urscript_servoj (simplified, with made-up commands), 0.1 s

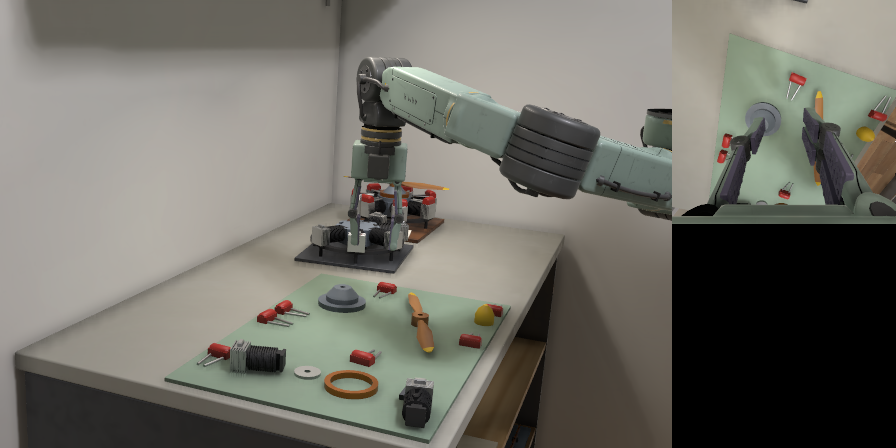R joints -69 100 78 110 76 97 30, 670 97 117, 0 -1 -100, -96 -30 0, 48. Torso joints 618. Base. Camera 260 1296 442, 36 -90 -24, -92 -38 5
servoj([-1.2024, 1.7530, 1.3654, 1.9184, 1.3267, 1.6904, 0.5201])
rq_move(153)
set_torso([0.618])
set_base([0.000, 0.000, 0.0000])

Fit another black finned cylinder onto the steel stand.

servoj([-1.3569, 1.7258, 1.3481, 1.9636, 1.3375, 1.7063, 0.6434])
